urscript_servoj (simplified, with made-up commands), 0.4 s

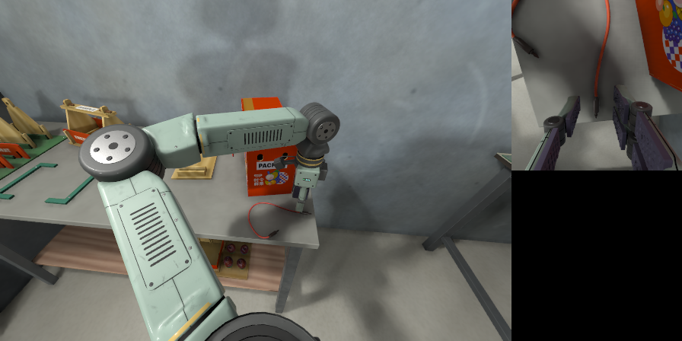R joints -48 109 81 118 69 89 -152, 625 -103 60, 0 0 -100, 99 -16 0, 38. Torso joints 558. Camera 240 5 497, 76 4 -65, 6 -100 0
servoj([-0.8393, 1.9072, 1.4094, 2.0600, 1.2024, 1.5456, -2.6557])
rq_move(174)
set_torso([0.558])

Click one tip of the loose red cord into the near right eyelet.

servoj([-0.8153, 1.8794, 1.4778, 2.0890, 1.2589, 1.4939, -2.6879])
rq_move(201)
